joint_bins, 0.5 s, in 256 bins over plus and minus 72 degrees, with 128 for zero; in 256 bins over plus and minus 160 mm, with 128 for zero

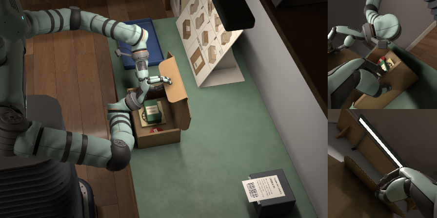R joints 75 27 -92 95 -14 -126 152, 569 -6 995, 100 0 -2, 2 0 100, 0, tips 14 36 104, 22 48 106, 3 49 107. L joints 51 50 -41 96 119 -71 -30, 499 113 855, 2 -21 -98, -7 98 -21, 4, tips 13 -30 104, 24 -45 105, 3 -47 106. Torso joints 208. Base. Camera 363 -1068 2095, 12 65 -75, 98 -19 -1

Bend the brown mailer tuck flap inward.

129 134 138 152 146 130 110 5 127 109 137 133 142 134 128 138 132 128 128 128 128 128 128 128 0 126 144 135 133 118 133 127 122 131 128 128 128 128
